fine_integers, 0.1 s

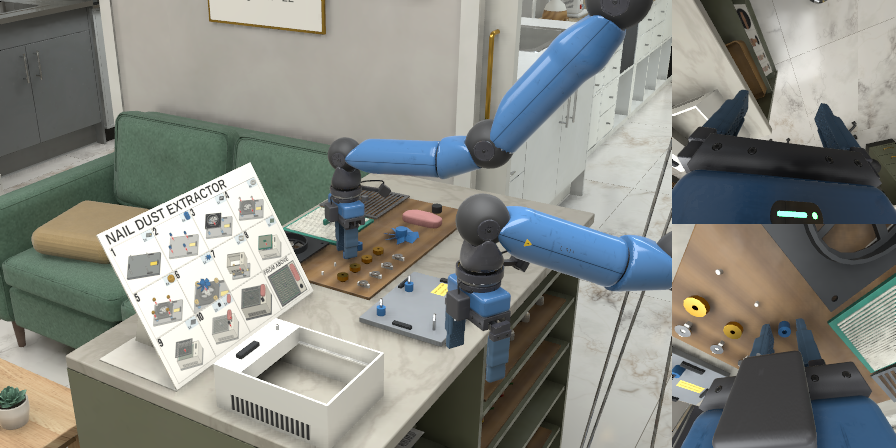R 412 -623 31, -1 0 -100, -6 -100 0, 33. L 532 31 153, 0 0 -100, 0 100 0, 94. Base. Camera 1209 930 864, -41 -82 -40, -89 45 -2
41204,-62348,3113,-31398,1009,88,3323,53168,3096,15348,1,-31413,-2,9400,0,0,0

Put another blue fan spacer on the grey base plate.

41201,-62345,3095,-31402,1012,84,1137,53176,3080,15343,0,-31414,-1,9400,-4,2,5
